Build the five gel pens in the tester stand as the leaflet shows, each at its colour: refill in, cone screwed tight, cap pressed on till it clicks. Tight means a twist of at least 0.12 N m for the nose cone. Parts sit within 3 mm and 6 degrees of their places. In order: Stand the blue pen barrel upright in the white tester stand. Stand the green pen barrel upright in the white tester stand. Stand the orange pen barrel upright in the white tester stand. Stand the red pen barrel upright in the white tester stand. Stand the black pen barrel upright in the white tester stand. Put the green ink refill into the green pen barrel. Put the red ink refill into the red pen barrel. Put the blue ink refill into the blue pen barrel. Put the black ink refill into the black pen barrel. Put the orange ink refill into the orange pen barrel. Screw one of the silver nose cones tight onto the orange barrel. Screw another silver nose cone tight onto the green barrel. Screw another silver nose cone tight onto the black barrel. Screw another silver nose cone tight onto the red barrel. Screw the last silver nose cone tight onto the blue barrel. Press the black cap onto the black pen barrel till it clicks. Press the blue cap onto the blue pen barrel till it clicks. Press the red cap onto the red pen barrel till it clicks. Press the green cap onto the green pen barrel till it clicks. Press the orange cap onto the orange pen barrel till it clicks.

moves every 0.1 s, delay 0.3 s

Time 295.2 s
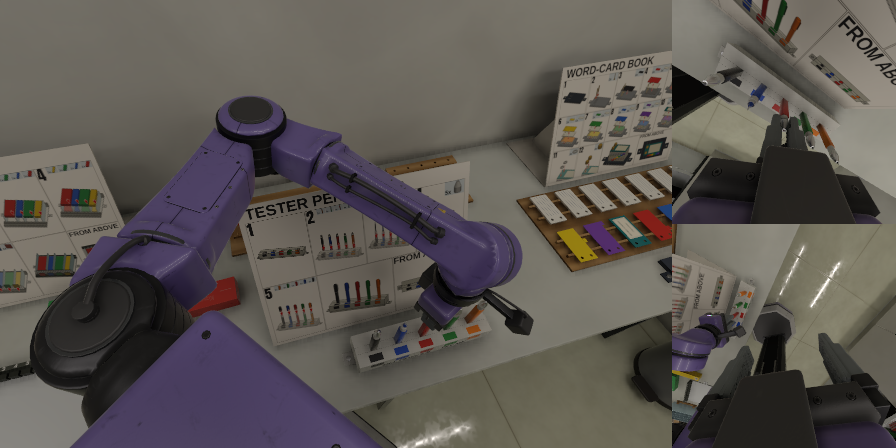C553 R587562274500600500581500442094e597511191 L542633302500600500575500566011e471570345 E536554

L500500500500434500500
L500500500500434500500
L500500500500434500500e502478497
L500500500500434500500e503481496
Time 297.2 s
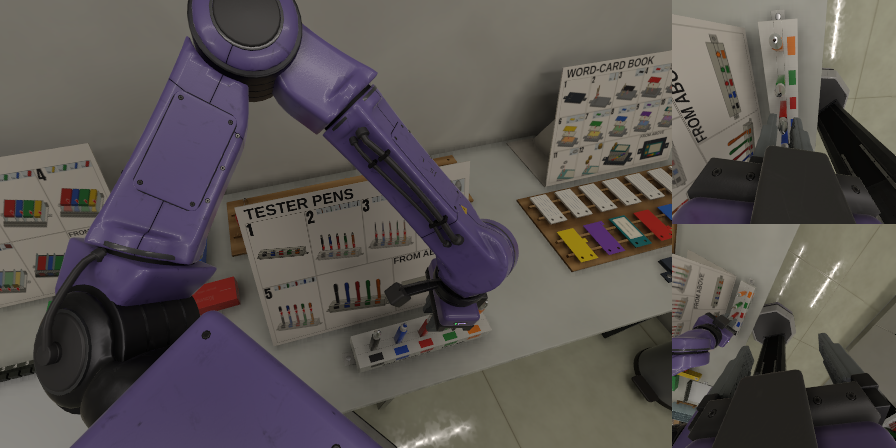C553 R587562274500600500581500442094e597511191 L543633302500600500512500401021e480531331 E536554

L500499500500434500500
L500500500499434500500
L500500501499435500500e511482468
L500500500500435500500e511484469
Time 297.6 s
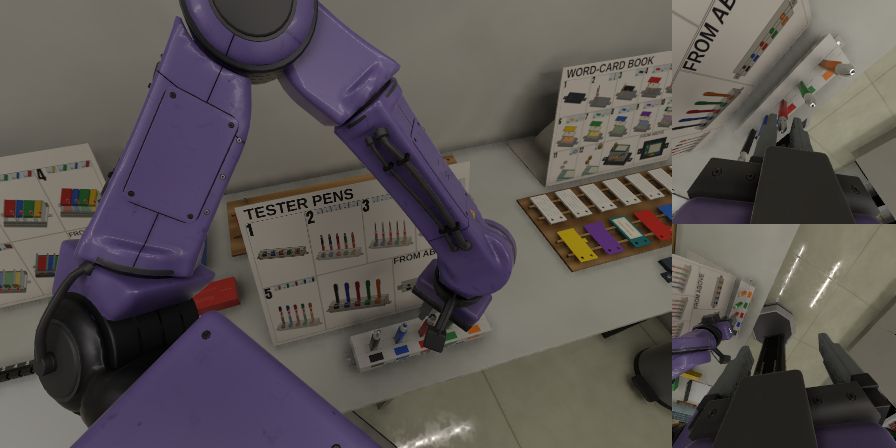C553 R587562274500600500581500442094e597511191 L543634302500600500582500443021e484522322 E536554

L500499500500435500500
L500499500500434500500
L500500500500434500500e511490467
L500500500500438500500
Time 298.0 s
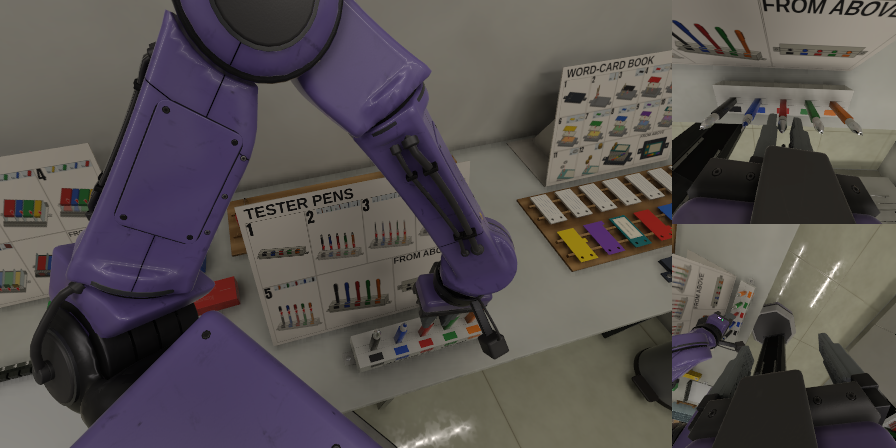C553 R587562274500600500581500442094e597511191 L543633302500600500597500523021e488515311 E536554

L500500500500458500500
hold
hold
L500500500500500500500
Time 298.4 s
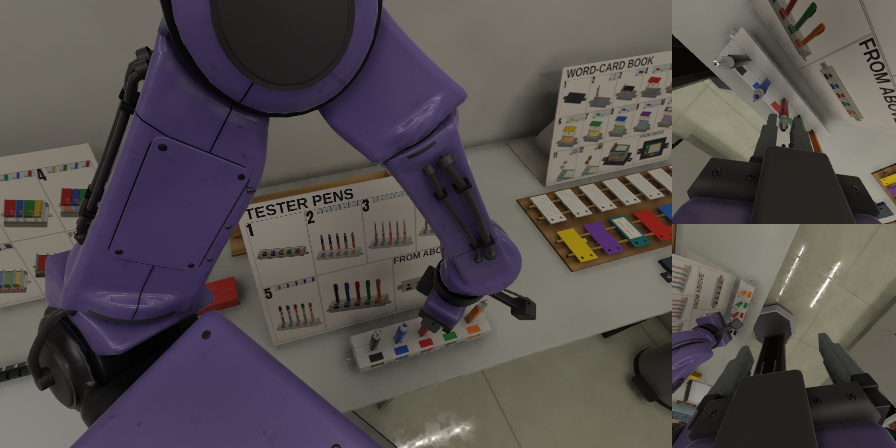C553 R587562274500600500581500442094e597511191 L543633302500600500551500586021e492511299 E536554

hold
L500500500500504500479
L499500499500523500500
L499500499500544500500e492505523
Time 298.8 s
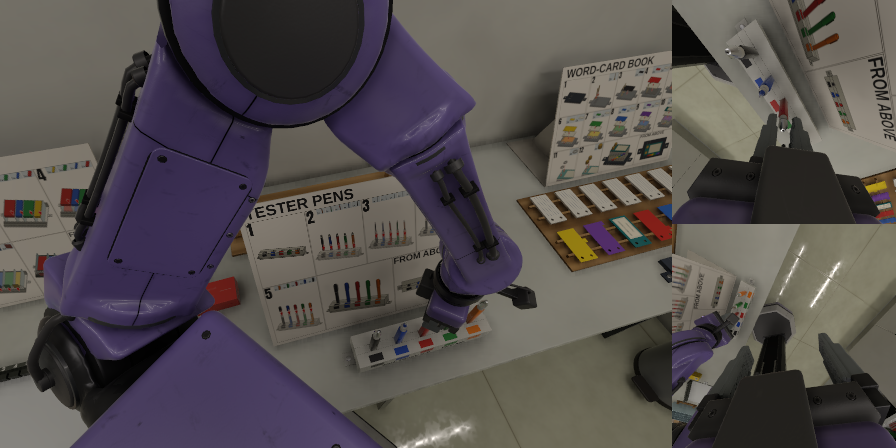C553 R587562274500600500581500442094e597511191 L543633302500600500543500590021e493511296 E536554

L499500500500559500500
L500500500500563500500
L500500500500564500500e488512535
L500500500500564500500
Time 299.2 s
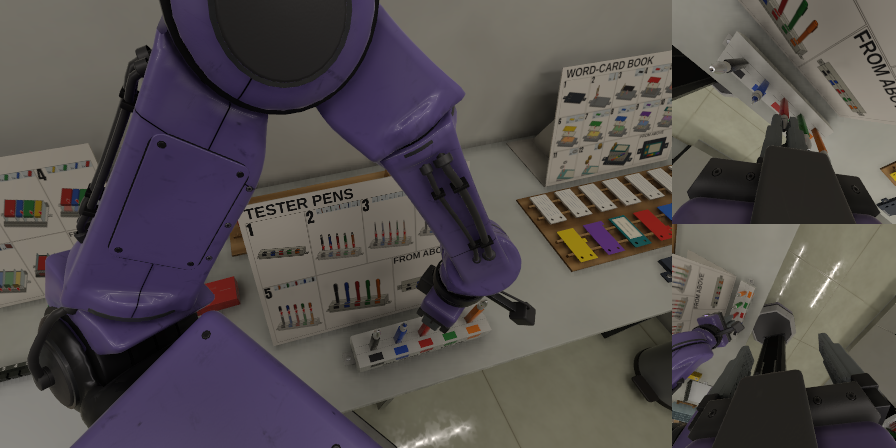C553 R587562274500600500581500442094e597511191 L542633302500600500571500570011e492511299 E536554

L500500500500563500500
L500500500500563500500e488519532
L500500500500563500500
L500500501500564500500e488523531
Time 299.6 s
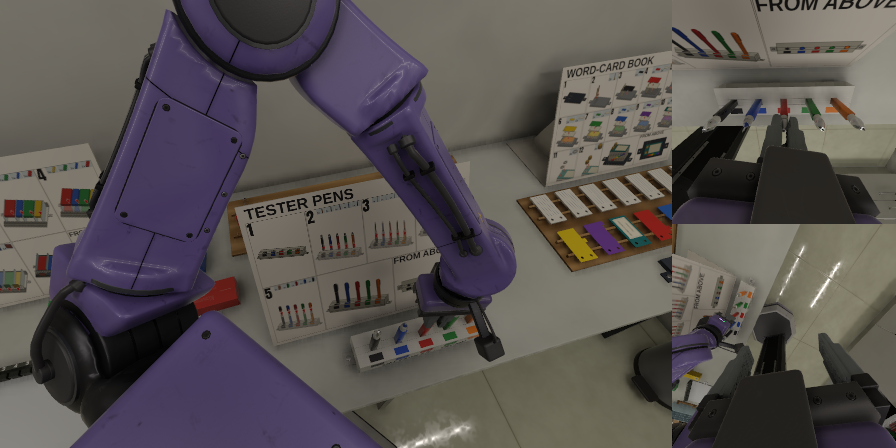C553 R587562274500600500581500442094e597511191 L542633302500600500600500496011e488516312 E536554

L500500501500564500500
L500501501500564500500e490525526
L500501500500563500500
L500501500500563500500e491525522
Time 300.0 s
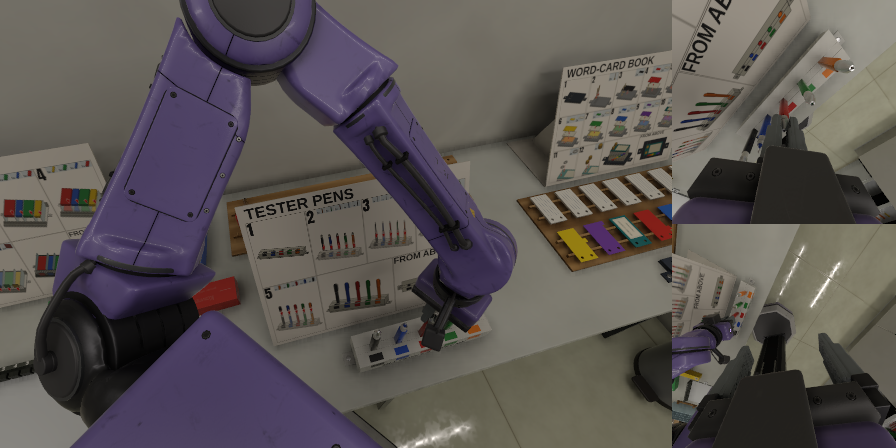C553 R587562274500600500581500442094e597511191 L542633302499600500566500425011e483523323 E536554

L500500500500564499500
L500500500500564499500e491525518
L500500500500564500500
L501500500500564500500e493525514
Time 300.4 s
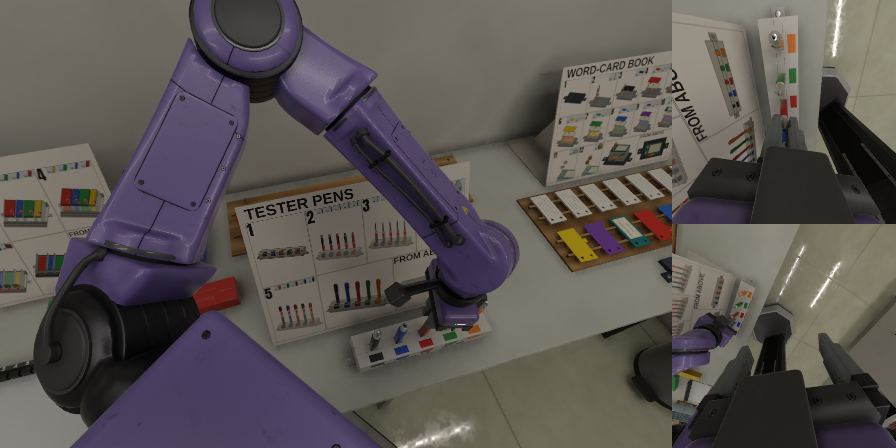C553 R587562274500600500581500442094e597511191 L542634302499600500491500400011e480532332 E536554

L501500500500564500500
L501501500500564500500e493525512
L500501500500564500500
L500501500500564500500e493524510
